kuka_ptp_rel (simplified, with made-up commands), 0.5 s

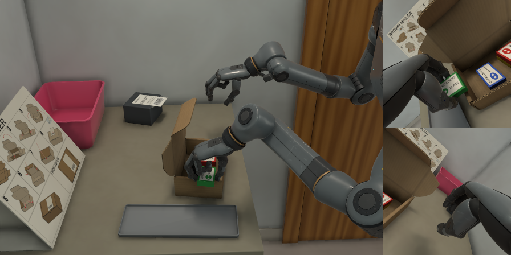R joints 2 22 -20 123 0 -63 26, 568 -178 944, 35 3 -94, 93 12 35, 39, tips 16 19 124, 26 75 125, 6 74 125, -13 40 66. L joints 19 45 -44 117 8 -73 64, 557 157 877, 9 0 -100, -99 -7 -9, 41, tips 17 -17 123, 26 -74 124, 6 -74 125, -14 -42 56. Torso joints 673. Base. Camera 394 1103 1577, 18 -85 -50, -98 -19 -3

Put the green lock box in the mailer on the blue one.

R: PTP_REL {A1 -0.02, A2 -0.07, A3 -0.13, A4 0.01, A5 -0.21, A6 -0.02, A7 0.05}
R: GRIP(39.0)
L: PTP_REL {A1 10.33, A2 -13.10, A3 -7.25, A4 -12.81, A5 0.83, A6 -4.53, A7 1.97}
L: GRIP(26.4)
